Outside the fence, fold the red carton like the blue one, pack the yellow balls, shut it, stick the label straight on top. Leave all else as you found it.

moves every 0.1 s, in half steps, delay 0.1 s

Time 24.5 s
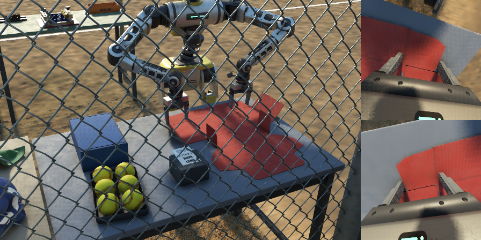C528 R500726677505600503589494546090e431649692 L580726718495600497589506546090e635631748

R512462507505500489500 L489462495494500510500
R518456509506500485500 L484454491492500514500
R521450511509498482490 L479448489491500518490
R529446514512498477500 L472446484488500523500e516476528
R535448519513498473479 L463446480487502527487
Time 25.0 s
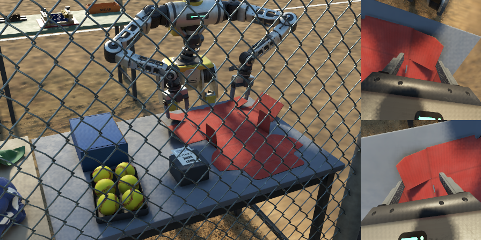C528 R502716678514599507588485545091e427645693 L578717718487599493588515546083e639627754

R547456524515498469500 L455452477485502531500
R557470530518498466486 L445466471484500534486
R562484532518500466500 L439482469484500534500
R562506532517500468488 L439504469484500533488
R559532531515498474500 L443530470487500527500
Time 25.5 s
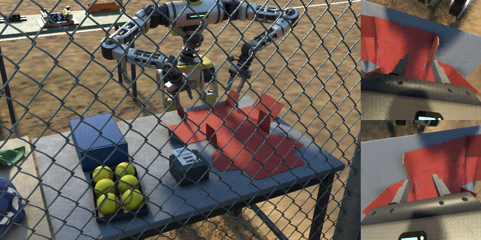C528 R512703683535592517582461542057e424643694 L568703712465592482582539542057e642623759

R548550526511500479491 L452550474491500522491
R544556520509500482500 L460558477492500518500e482544475
R530554517505500487500 L469554485493500512500
R521554513 L478552491
R514546508e518518499 L484546491
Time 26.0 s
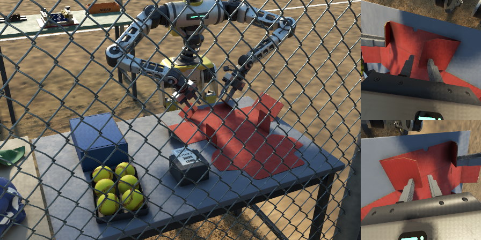C528 R524714689550582526573443538036e429652695 L556715706450583474573556538035e638634753

R507528503 L493528495
hold
hold
hold
R491488496498500506500 L506476500502500496504
